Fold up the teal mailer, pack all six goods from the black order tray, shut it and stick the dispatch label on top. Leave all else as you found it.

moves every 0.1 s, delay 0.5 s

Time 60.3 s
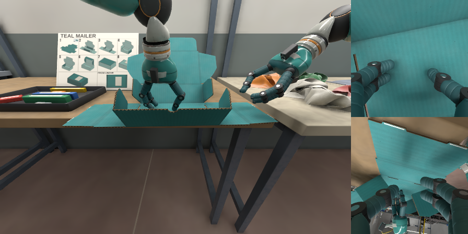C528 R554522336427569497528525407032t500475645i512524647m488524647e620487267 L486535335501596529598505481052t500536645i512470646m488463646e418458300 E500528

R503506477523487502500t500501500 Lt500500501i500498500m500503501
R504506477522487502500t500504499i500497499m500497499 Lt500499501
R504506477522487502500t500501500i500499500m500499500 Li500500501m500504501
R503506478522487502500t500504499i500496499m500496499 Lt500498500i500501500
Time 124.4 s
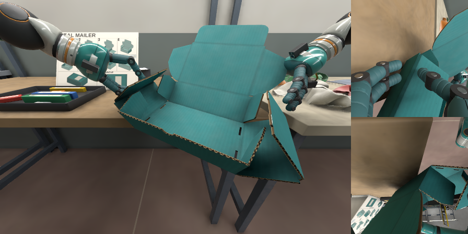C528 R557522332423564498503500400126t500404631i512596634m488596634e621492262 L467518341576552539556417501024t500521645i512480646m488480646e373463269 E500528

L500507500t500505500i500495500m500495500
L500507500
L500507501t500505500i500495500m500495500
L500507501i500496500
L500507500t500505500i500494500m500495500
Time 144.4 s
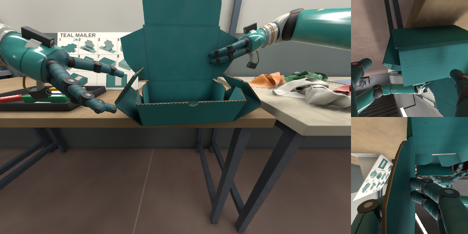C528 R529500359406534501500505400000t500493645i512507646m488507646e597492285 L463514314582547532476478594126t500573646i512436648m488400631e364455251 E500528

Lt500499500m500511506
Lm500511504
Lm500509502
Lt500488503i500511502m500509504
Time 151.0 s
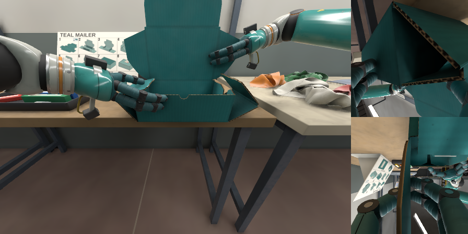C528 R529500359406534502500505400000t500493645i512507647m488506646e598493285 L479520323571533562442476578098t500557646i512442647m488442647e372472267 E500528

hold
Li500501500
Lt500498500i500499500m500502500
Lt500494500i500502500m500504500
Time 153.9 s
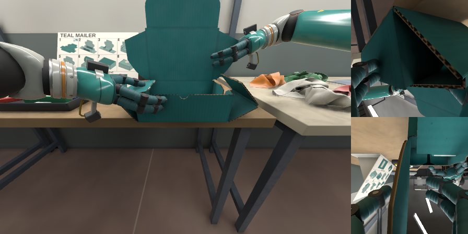C528 R529500359406534502500505400053t500463645i512534647m488534647e597493285 L479521323570532563442476577090t500554645i512447647m488446647e373473268 E500528

R549490502511497496500t500497500i500503500m500503500 Lt500497501
R547494499517495494500t500499500i500501500m500501500
R536499495521493493500t500495500i500505500m500505500 Lm500501501
R521504492524492492500t500499500i500501500m500501500 Lt500497500
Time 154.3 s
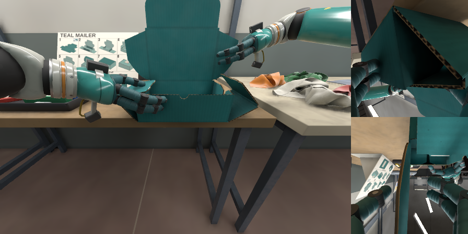C528 R538498359406534502501506400055t500463645i512536647m488536647e600490285 L479521323570532563442476578091t500554645i512447647m488446646e373473268 E500528

R511508489525492491500t500494500i500506500m500506500 Li500499500
R507509488525493492500t500499500i500501500m500501500 Lt500496500i500501500m500501500
R506509488524493492500t500493500i500507500m500507500e516512479 Lt500494501i500502500m500503500
R506509488524492492500t500499500i500501500m500501500 Lt500493501i500503500m500504500
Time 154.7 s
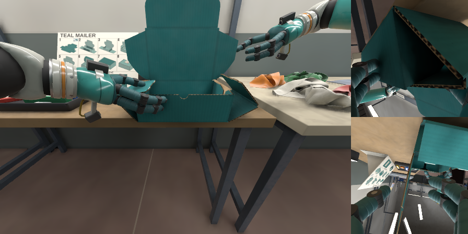C528 R557495359409541505509530405059t500461645i512537647m488538647e606484283 L479521323570532563442476577091t500555645i512446647m488446646e373473268 E500528

R505509488525492492500t500493500i500508500m500508500
R505510488525493492500t500498501i500501500m500501500 Lt500494500i500501500m500503500
R501512490524493492500t500492500i500508500m500508500 Lt500496500m500502500
R494516493524492492500t500497500i500501500m500501500 Li500499500m500501500
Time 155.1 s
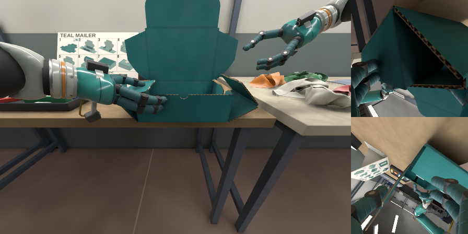C528 R561498354414549512522558421066t500458645i512541647m488541647e612486276 L479521323570532563442476578091t500555645i512446647m488446647e373473268 E500528

R484522497525492492500t500492500i500508500m500508500 Lt500497500
R476527501525493492500t500497500i500501500m500501500
R472527503522494493500t500494500i500507500m500507500 Lm500501500
R471523504516495495500 Lt500497501
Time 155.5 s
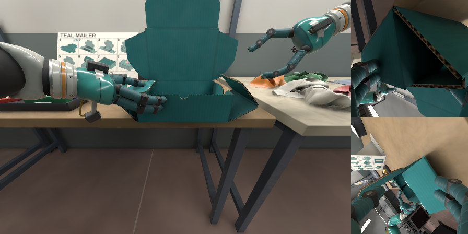C528 R564503349419554522538578451076t500453646i512546647m488546647e619491266 L479522323570532563442475577090t500554645i512447647m488446647e373473268 E500528

R473517504510497497500 Li500499500
R476511504
R483506503
R493503501500500500500
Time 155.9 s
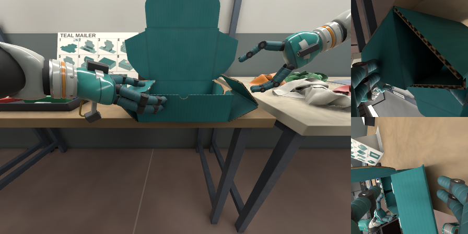C528 R556513349423553534552584487087t500446646i512551647m488551647e620499259 L479522323570532563442476578091t500555645i512446647m488446647e373473268 E500528

R498501500
Lt500496500i500501500
R500500501t500501500m500499500
R498497501
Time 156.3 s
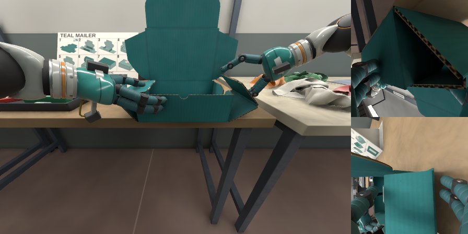C528 R545519350423552538556583500095t500443646i512555647m488555647e616505260 L479522323570532563442476577092t500555645i512446647m488446646e373473268 E500528

R495493500t500503500m500501500
R494492500t500504500i500496500m500497500
R495493500t500505500i500495500m500496500
R495495500i500490500m500490500 Lt500497500i500499500
R495496500t500503500i500495500m500496500 Lm500501500
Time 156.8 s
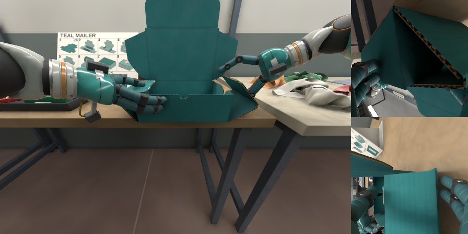C528 R544519350423552538556583500095t500444646i512555647m488555647e615506261 L479522323570532563442476577091t500554645i512446647m488446646e373473268 E500528

R495497501t500508500i500489500m500497500
R494499501t500498500i500495500m500503500
R494500500t500495500i500488500 Lt500497501
R494501500t500499500i500499500m500497500
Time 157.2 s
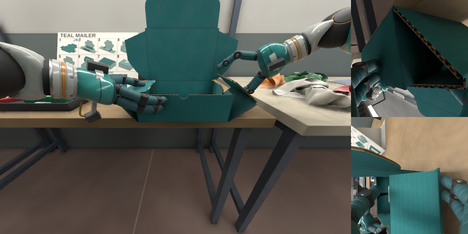C528 R541516350423552538556583500088t500448645i512552647m488553647e615505262 L479522323570532563442476577091t500554645i512446647m488446646e373473268 E500528

R494503500t500512500i500494500m500489500
R495504501t500525498i500487498m500480499 Lt500496500i500501500
R496504501t500515499i500491499m500488499 Lt500495500m500502500
R496503501t500512498i500489498m500488498 Li500502500
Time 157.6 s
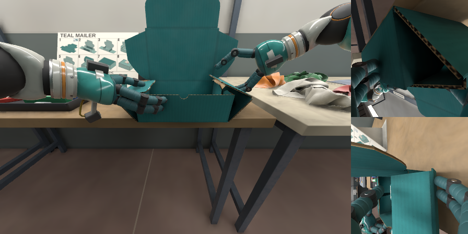C528 R539515350423552538556583500077t500452646i512544647m488550647e614504263 L479522323570532563442476577092t500555645i512446647m488446646e373473268 E500528

Rt500505500i500492500m500491499 Li500501500
Rt500502500i500495500m500493500
Rt500501500i500496500m500494500 Lt500496500m500501500
Rt500502500i500496500m500493500 Lt500497501i500499500
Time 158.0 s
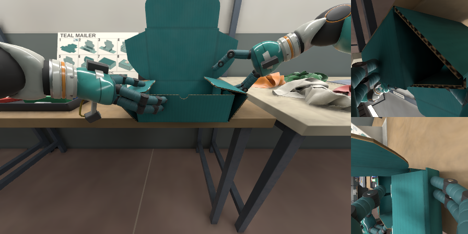C528 R537516350423552538556583500056t500464645i512534646m488540647e613505263 L479522323570532563442476577092t500555645i512446647m488446646e373473268 E500528

hold
Rt500503500 Lm500500501
hold
Rt500501500
